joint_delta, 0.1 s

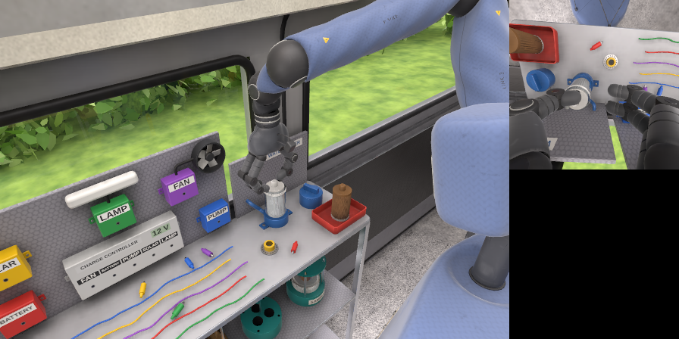R joints 151 21 -115 118 -63 49 96, 552 -8 174, 0 -1 -100, -1 100 -1, 40, tips 0 -32 158, 15 30 160, -15 31 160. Torso joints 356. Camera -15 420 676, 70 -47 -54, -59 -80 -7

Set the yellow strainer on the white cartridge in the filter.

R488482537520521494565501t500500500i500499500m500500500
